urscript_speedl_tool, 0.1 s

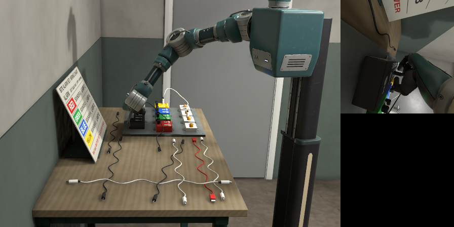R -132 545 1810, 45 52 73, -83 -5 55, 11, tips 15 28 106, 17 65 108, 7 44 67, -10 43 58, -22 41 52. Base. Camera 591, 1 29 96, 100 -3 0

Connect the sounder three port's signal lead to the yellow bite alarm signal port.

speedl(in_tool([-0.005, 0.000, -0.005, 0.00, 0.00, 0.00]), a=5)
rq_move(225)
set_thumb([0.014, 0.005, 0.001])
set_index([0.000, 0.000, 0.000])
set_middle([-0.005, 0.000, 0.020])
set_ring([0.001, -0.017, 0.010])
set_little([0.001, -0.001, 0.014])
set_base([0.000, 0.000, 0.00])
